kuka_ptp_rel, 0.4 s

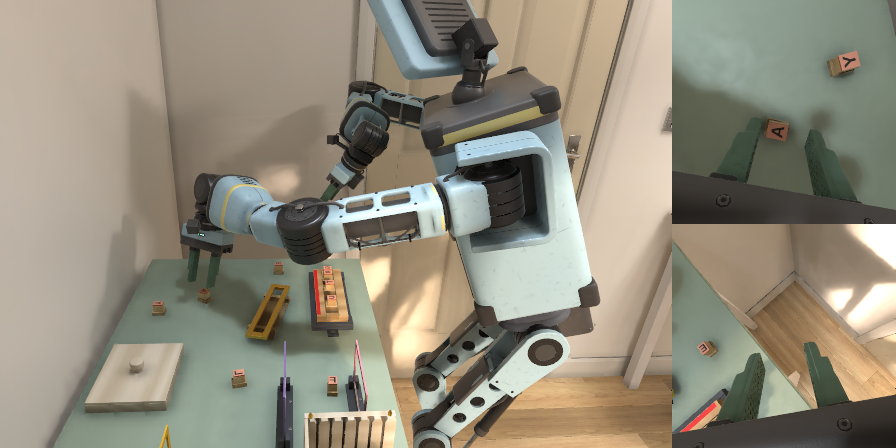R joints 119 27 -97 134 -116 100 121, 411 -105 168, 51 -13 -85, -26 -97 0, 38. L joints 96 13 -75 56 -127 98 115, 643 191 57, 8 32 -94, 97 -24 0, 42. Torso joints 438. Base. Camera 199 1078 651, 14 -90 -42, -98 -17 4

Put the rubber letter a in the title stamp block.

R: PTP_REL {A1 0.00, A2 0.05, A3 0.01, A4 0.05, A5 -0.01, A6 0.00, A7 0.00}
L: PTP_REL {A1 -2.20, A2 0.57, A3 -0.68, A4 0.56, A5 -0.83, A6 -1.97, A7 0.83}
